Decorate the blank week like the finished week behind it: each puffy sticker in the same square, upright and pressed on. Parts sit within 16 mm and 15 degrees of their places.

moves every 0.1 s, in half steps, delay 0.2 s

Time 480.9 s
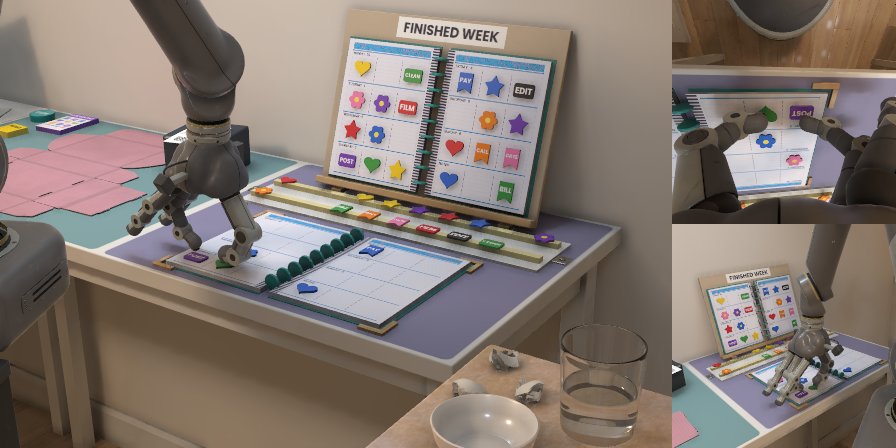C521 R450643587493600506420490559039t500467658i530624657m500530660r470620661e409494547

hold
Rt500499503
Rt500499504
R497506501
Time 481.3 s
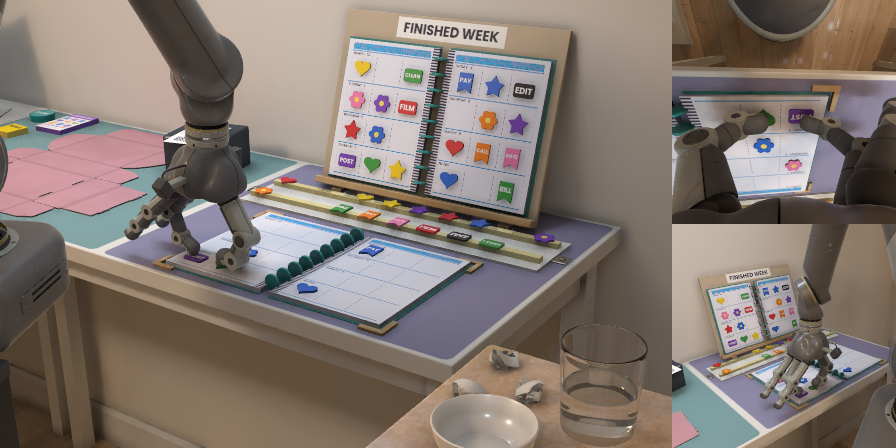C521 R450644587494600506420491559038t500469655i530624657m500530660r470624657e410494548

R502488501t500498505
R512468503
R542456503t500499501
R569458505503500499500t500500499
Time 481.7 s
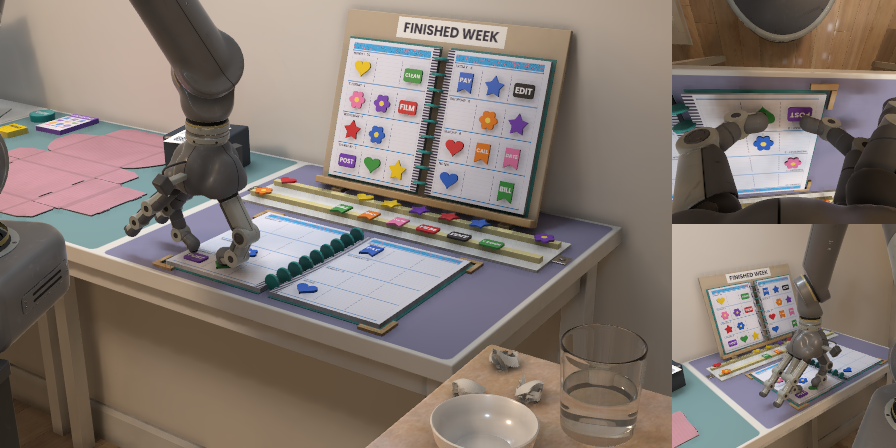C521 R451641587493600506420491559039t500467660i530624657m500530660r470625657e408494545

R588476506t500501498
R596492507501500496500
R598500508
R598500508502500494500
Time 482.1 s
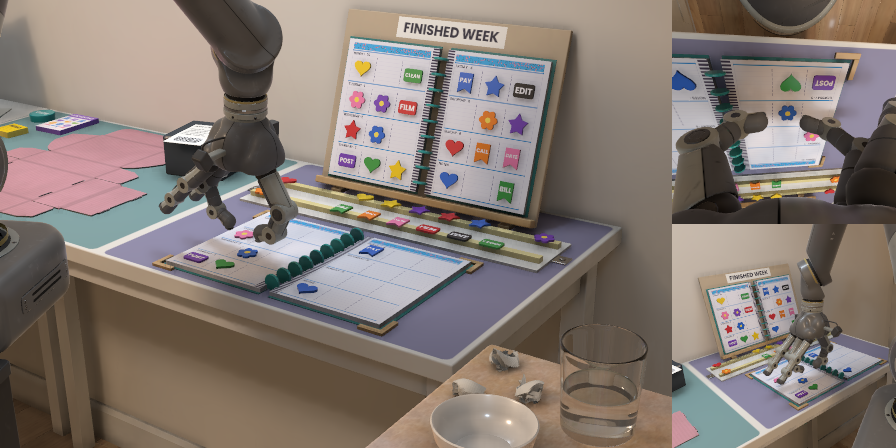C521 R472635589494600508420491559038t500468658i530624657m500530660r470625657e414496547

R600500507502500494500
R598500506502500494500
R598500508503500493500
R598500508503500493500
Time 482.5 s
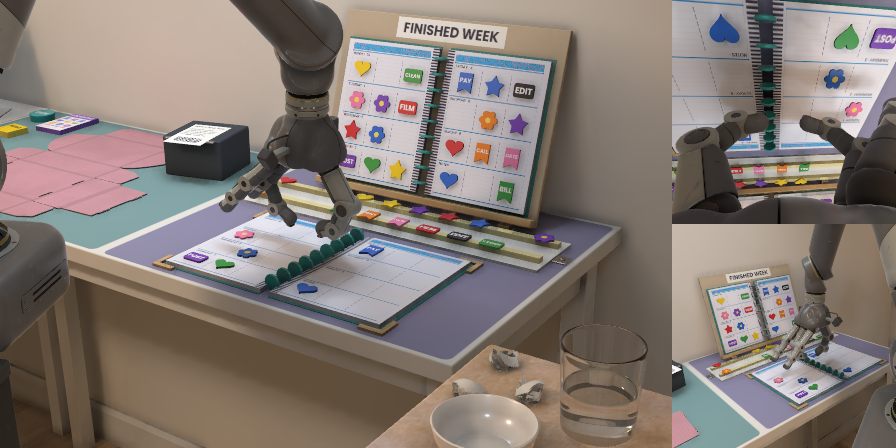C521 R494635591497600509420492559038t500468658i530624657m500530660r470625657e426502552

R596498507503500493500
R598500508503500493500e547536516
R598500508504500495500e549540517
R598500508504500495500e551544512
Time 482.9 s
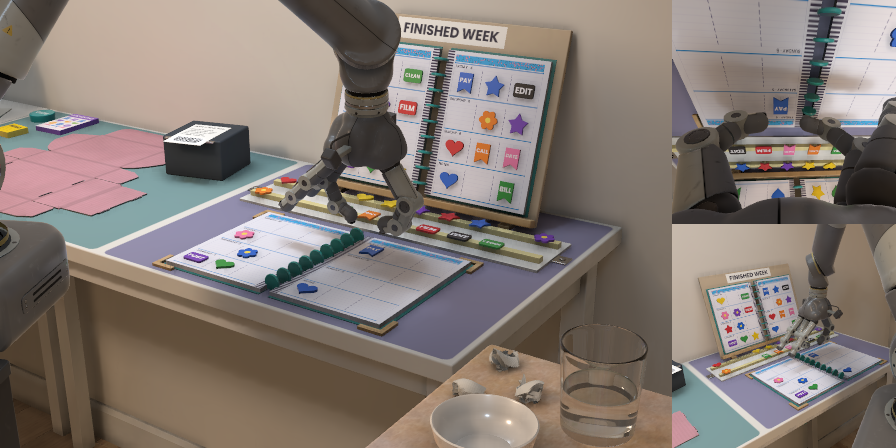C521 R513635593501599511419494559038t500468658i530624657m500530660r470625657e437509556

R598500508503500493500
R596500507503500493500
R596500507503500493500
R598500506
